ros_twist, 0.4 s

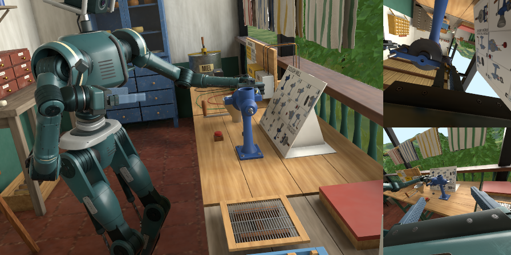R 379 -324 356, 60 79 -14, 80 -60 1, 110. L 595 241 200, 39 -92 0, 92 39 -6, 13. Base. Camera 880 -1110 560, -37 87 -33, 93 36 -11

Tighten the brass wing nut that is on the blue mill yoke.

right_twist: {linear: {x: 0.000, y: 0.000, z: 0.000}, angular: {x: 0.00, y: 0.00, z: 0.00}}
right_gripper: {position: 0.110}
left_twist: {linear: {x: 0.000, y: 0.000, z: 0.000}, angular: {x: 0.82, y: -1.92, z: -0.01}}
left_gripper: {position: 0.006}
cmd_vel: {linear: {x: 0.000, y: 0.000}, angular: {z: 0.000}}
